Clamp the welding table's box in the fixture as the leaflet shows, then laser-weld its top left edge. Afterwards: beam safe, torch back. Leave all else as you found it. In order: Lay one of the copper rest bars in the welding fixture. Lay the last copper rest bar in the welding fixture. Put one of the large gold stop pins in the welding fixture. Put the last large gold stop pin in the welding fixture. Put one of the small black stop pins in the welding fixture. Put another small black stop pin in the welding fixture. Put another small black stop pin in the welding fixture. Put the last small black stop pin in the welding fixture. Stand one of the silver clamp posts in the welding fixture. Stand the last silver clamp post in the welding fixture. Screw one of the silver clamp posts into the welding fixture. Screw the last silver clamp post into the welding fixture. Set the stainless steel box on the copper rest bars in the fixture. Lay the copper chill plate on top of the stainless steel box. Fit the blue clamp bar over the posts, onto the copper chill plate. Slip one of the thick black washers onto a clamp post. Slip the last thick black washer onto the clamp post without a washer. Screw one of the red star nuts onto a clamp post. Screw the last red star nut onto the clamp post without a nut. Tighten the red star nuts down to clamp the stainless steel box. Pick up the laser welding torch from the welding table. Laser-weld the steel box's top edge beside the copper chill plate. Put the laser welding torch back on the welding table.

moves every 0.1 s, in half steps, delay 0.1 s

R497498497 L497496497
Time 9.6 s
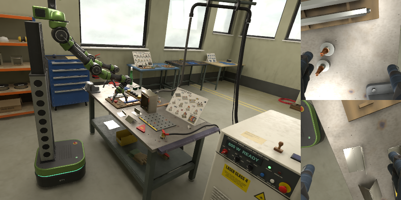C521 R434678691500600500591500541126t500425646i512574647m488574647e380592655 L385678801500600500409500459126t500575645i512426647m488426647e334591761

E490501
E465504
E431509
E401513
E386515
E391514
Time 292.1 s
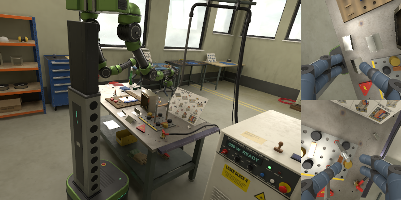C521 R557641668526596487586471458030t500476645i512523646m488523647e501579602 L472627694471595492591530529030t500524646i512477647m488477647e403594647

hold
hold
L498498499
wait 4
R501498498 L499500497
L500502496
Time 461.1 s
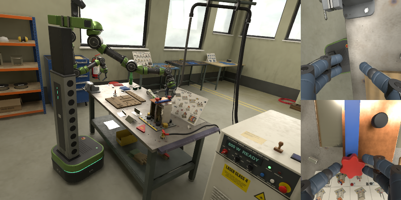C521 R558645667500600500424500565038t500473644i512528646m488528646e458585673 L359657798474596488587529541030t500524646i512477647m488477647e299628743

R496496502501418498500t500493501i500506500
R497496501499420497500t500493501i500504500
R498496499499440497500t500496501
Ri500501500
hold
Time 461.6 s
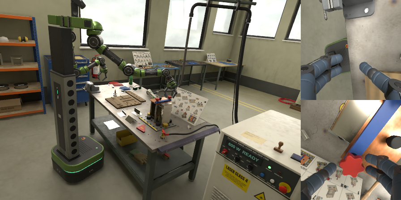C521 R559645667500600500402500517051t500465645i512533646m488533646e454591669 L359657799474596488587529541030t500524646i512477647m488477647e299628743

hold
hold
Rt500502500i500498500m500498500
R496498500t500505500i500495500m500495500
R496498500500502500500
R496498500500504500500t500505500i500495500m500495500
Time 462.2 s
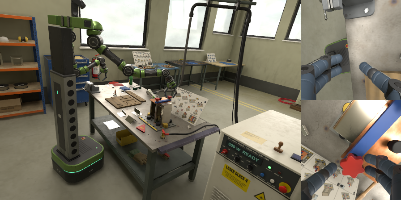C521 R558645667500600500401500515045t500468645i512530646m488530646e454591669 L359657799474596488587529541030t500524646i512477647m488477647e299628743

R497496501500510500500t500505500i500495500m500495500
R498496499500520500500t500505500i500495500m500501500
R498496499500536500500t500505500i500500501m500501500
R497496498500552500500t500505500i500501500
R496498500500564500500t500505499i500494499m500494499
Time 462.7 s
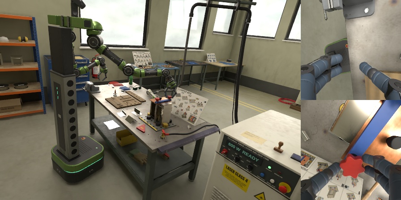C521 R559645667500600500406500533038t500474646i512528647m488530647e455589670 L359657798474596488587529541030t500524646i512477647m488477647e299628743

R494498499500568500500t500517494i500484496m500485497
R492498497500568500500t500525489i500478493m500479494
R492496497500570500500t500528487i500477492m500481494
R492496497500570500500t500530486i500475491m500479493
R492496497499568502500t500531485i500473490m500478492
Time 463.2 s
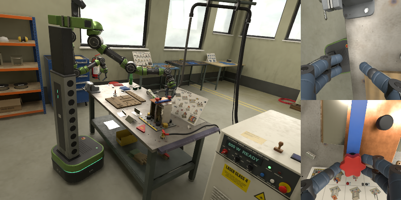C521 R559645667500600501432500573032t500476645i512526647m488525646e460582673 L359657799474596488587529541030t500524646i512477647m488477647e299628743

R491496499499548502500
Rt500530485
hold
hold
hold
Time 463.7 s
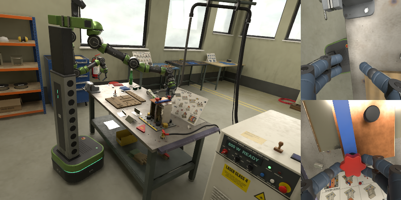C521 R559645667500600501448499586032t500476644i512526647m488525646e464573675 L359657798474596488587529541030t500524646i512477647m488477647e299628743

R493496500498478499500t500516494i500486496m500489497
R493496500498454499500t500501500i500499500m500499500
R493496500498434499500t500499500i500501500m500502500
R493496500500426500500t500498500i500503500m500503500
R494496499500422500500t500497500i500504500m500504500
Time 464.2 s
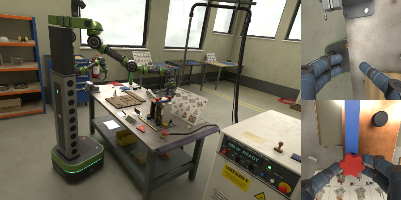C521 R558645667500600500425500566037t500473645i512528647m488527646e459584673 L359657799474596488587529541030t500524646i512477647m488477647e299628743

R496496500501422498500t500493500i500506500m500507500
R498498499501422498500t500492500m500508500
R498498499501428498500m500504501
R500496500501448498500
Rt500499501
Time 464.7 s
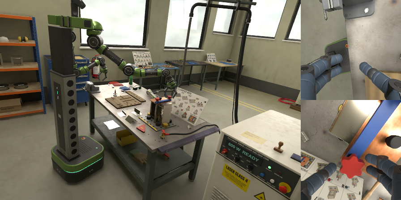C521 R558645667500600500402500519052t500465645i512534647m488534647e454590669 L359657798474596488587529541030t500524646i512477647m488477647e299628743

hold
hold
hold
Rt500504500i500495500m500495500
R496498500500502500500t500505500m500494500
Rt500505500i500495500
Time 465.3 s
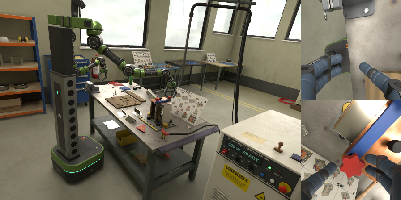C521 R559645667500600500401500515046t500468646i512531647m488531647e454590669 L359657799474596488587529541030t500524646i512477647m488477647e299628743

R496498500500504500500t500506500i500494500m500494500
R496496500500510500500t500506500i500494500m500494500
R496496500500520500500t500506500i500494500m500494500
R497496498500538500500t500506498i500495498m500495498
R498498499500554500500t500519493i500486495m500485495
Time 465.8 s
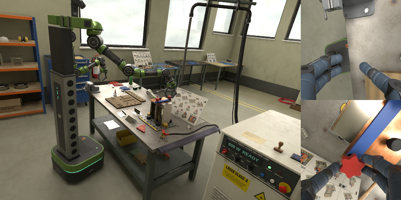C521 R558645667500600500403500525036t500473646i512526647m488526647e454590669 L359657798474596488587529541030t500524646i512477647m488477647e299628743

R497498501500566500500t500530487i500477492m500476491
R499496502498572499500t500531485i500475491m500472489
R498494503499576497500m500471489
R499494502499576497500
R499494502499574497500
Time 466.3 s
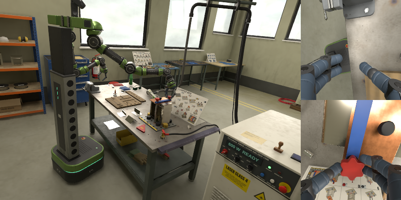C521 R558645666500600501427499568031t500477644i512524646m488526647e459584673 L359657798474596488587529541030t500524646i512477647m488477647e299628743

R499494502498570499500
R499494502498554499500
hold
hold
hold
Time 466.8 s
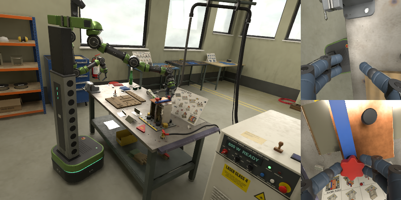C521 R557645666499600500452499588031t500477644i512524646m488526647e465570675 L359657798474596488587529541030t500524646i512477647m488477647e299628743

hold
R501494503499482497500t500525489i500480493m500475491
R501494503499458497500t500511497i500491498m500489498
R501494503499436497500t500499500i500501500m500501500
R501494503499426497500t500498500i500502500m500502500
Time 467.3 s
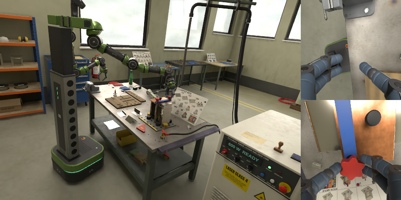C521 R558645666499600500437499577033t500475645i512525646m488526647e461580674 L359657798474596488587529541030t500524646i512477647m488477647e299628743

R500496504501420498500t500498500i500503500m500503500
R498496503501418498500t500498500i500503500m500504500
R496496502501418498500t500494500i500507500m500506500
R497496501499420497500t500492500
R498496499499440497500t500494501
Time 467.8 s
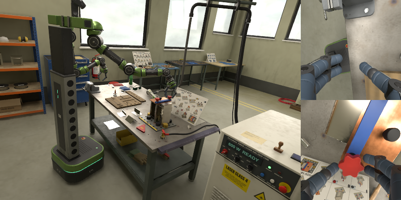C521 R558645668500600500404500529048t500467645i512532647m488532647e455590670 L359657799474596488587529541030t500524646i512477647m488477647e299628743

hold
hold
hold
hold
Rt500503500i500498500m500497500
R497496498500502500500t500505500i500495500m500495500
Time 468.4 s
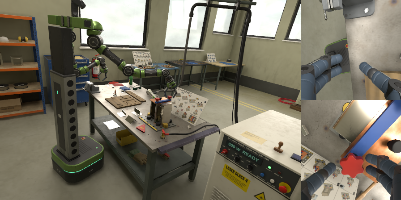C521 R558645667500600500401500515051t500465646i512534646m488533647e454591669 L359657799474596488587529541030t500524646i512477647m488477647e299628743

Rt500505500m500495500
R496496500500504500500t500505500i500495500m500494500
R497498501500510500500t500505500i500495500m500494500
R497498501500520500500t500506500i500495500m500499500
R498498499500536500500t500506500i500500501
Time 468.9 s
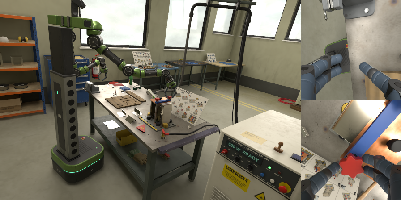C521 R558645667500600500402500520038t500473646i512527647m488528647e454590669 L359657798474596488587529541030t500524646i512477647m488477647e299628743

R498498499500552500500t500506500i500501500
R497498498500562500500t500512496i500490497m500488497
R494498499500568500500t500521491i500481494m500479494
R492496497500570500500t500526488i500476492m500478493
R492496495500570500500t500528486i500474491m500479493
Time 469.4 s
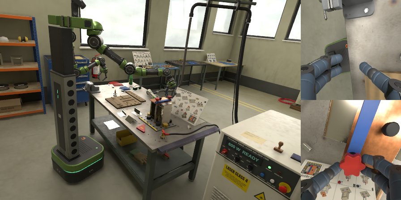C521 R559645668500600501419500558032t500476645i512527646m488523646e457586672 L360657799474596488587529541030t500524646i512477647m488477647e299628743

R492494495500570500500t500531484i500472490m500479492
R489494495499568502500
R490494496498552499500
R493494500498532499500t500531485m500476492
hold
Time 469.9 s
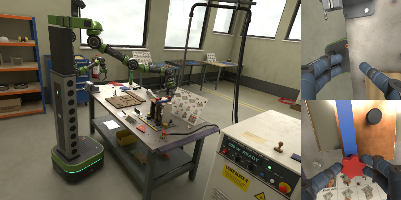C521 R558645666500600501447500585032t500477644i512525646m488526646e463575675 L359657798474596488587529541030t500524646i512477647m488477647e299628743

hold
Rt500530486i500474490m500474491
hold
Rt500516494i500487496m500486496
Rt500500499i500499500m500499500
Rt500499500i500501500m500501500
Rt500498500i500503500m500503500
Rt500497500i500504500m500503500
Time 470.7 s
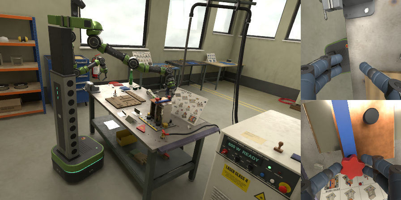C521 R558645667500600500449500586036t500474644i512527647m488528646e464574675 L359657798474596488587529541030t500524646i512477647m488477647e299628743

Rt500492501i500508500m500508500
Rt500490501i500508500m500506500
hold
Ri500502500m500502500
hold
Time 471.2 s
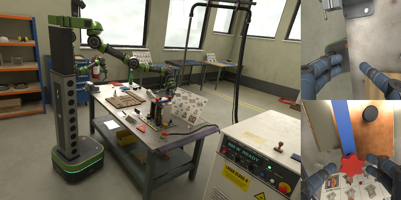C521 R558645667500600500449500586055t500464645i512536647m488535646e464574675 L359657799474596488587529541030t500524646i512477647m488477647e299628743

hold
hold
R492482497
R490452494501498503500
R470438476503490507500
R439448450505476515500
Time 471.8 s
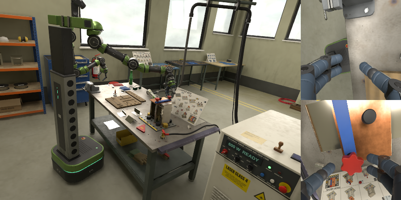C521 R557639666499600500448499585055t500463645i512536647m488535646e462577674 L359657799474596488587529541030t500524646i512477647m488477647e299628743

R408472428507464516500
R390486419505454510500
R382490417503448502500
R385496423499446490500
R396500433498448485500
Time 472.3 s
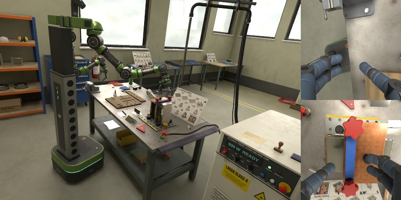C521 R537635650494600502424494565055t500463645i512536647m488535646e444602665 L359657798474596488587529541030t500524646i512477647m488477647e299628743

R427502454497462486500
hold
R486500492
hold
hold
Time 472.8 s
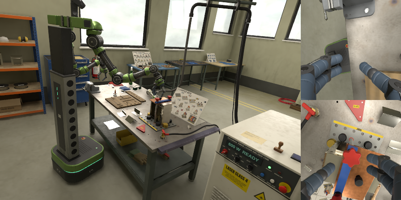C521 R528636645500600500414500552055t500463645i512536647m488535646e433611662 L359657799474596488587529541030t500524646i512477647m488477647e299628743

hold
R497514498500522500500t500502500i500498500m500498500
R497532498500540500500t500507499i500494499m500494499
R497548498500540500500t500503500i500498500m500498500
R498548499t500499500m500501500
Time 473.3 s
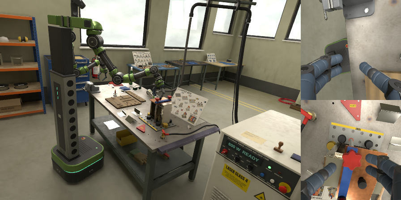C521 R528640644500600500424500565047t500468645i512532646m488532646e433611663 L359657798474596488587529541030t500524646i512477647m488477647e299628743

R497534501t500497501
Ri500501500
R496502500
hold
hold
